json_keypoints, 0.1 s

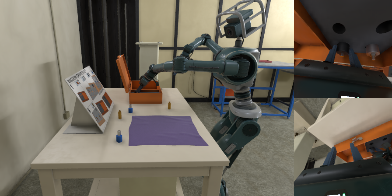R 427 -189 169, 42 0 -91, 0 100 0, 44. L 678 18 57, 58 -3 -82, 5 100 0, 38. Base. Camera 279 1324 441, 23 -92 -31, -97 -25 1
{"right": {"points": [376.7, -189.0, 278.2, 426.7, -220.8, 169.1, 426.6, -157.1, 169.0]}, "left": {"points": [609.3, 21.9, 155.3, 680.0, 46.7, 57.2, 676.9, -11.3, 57.5]}, "base": [0.0, 0.0, 0.000]}

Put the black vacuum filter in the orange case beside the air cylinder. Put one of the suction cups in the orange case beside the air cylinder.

{"right": {"points": [376.7, -186.8, 277.7, 427.0, -218.2, 168.6, 426.3, -154.6, 168.5]}, "left": {"points": [609.1, 21.5, 155.5, 679.6, 41.5, 57.5, 677.2, -6.5, 57.8]}, "base": [-0.1, 0.1, 0.000]}
